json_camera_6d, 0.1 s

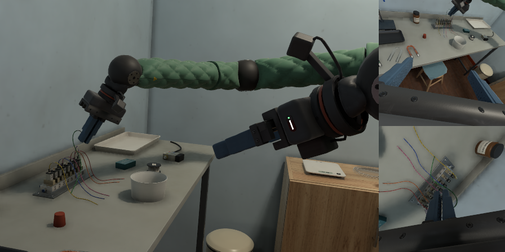R -281 32 929, -54 84 8, -60 -31 -74, 5. L 87 22 496, -61 31 73, 72 -15 67, 110. Camera 366, 7 -98 -18
{"right": {"position": [-0.281, 0.032, 0.929], "rotation": [0.598, 0.444, -0.667, -0.596, -0.309, -0.741], "gripper": 0.005}, "left": {"position": [0.087, 0.022, 0.496], "rotation": [-0.320, -0.938, 0.134, 0.723, -0.151, 0.674], "gripper": 0.110}}

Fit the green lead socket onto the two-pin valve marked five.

{"right": {"position": [-0.296, 0.029, 0.943], "rotation": [0.665, 0.517, -0.539, -0.514, -0.207, -0.832], "gripper": 0.000}, "left": {"position": [0.087, 0.022, 0.496], "rotation": [-0.319, -0.938, 0.134, 0.723, -0.150, 0.674], "gripper": 0.110}}
